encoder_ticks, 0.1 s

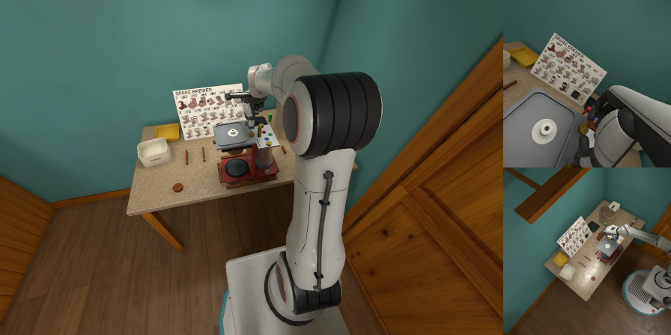R joints 4 16 98 -7 34 -11, 720 -21 290, -1 0 -100, 100 -5 -1, 22, tips 24 35 155, 24 96 156, 9 62 105, -14 58 94, -30 56 84. Torso joints 515. Base. Camera 16 138 827, 62 -15 -77, -24 -97 0
2094,2233,3160,1969,2435,1923,22,24,35,155,24,96,156,9,62,105,-14,58,94,-30,56,84,515,0,0,2048

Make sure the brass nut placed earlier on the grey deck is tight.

2094,2228,3151,1964,2453,1919,21,24,37,155,24,96,156,9,62,105,-14,58,93,-31,57,84,515,0,0,2048
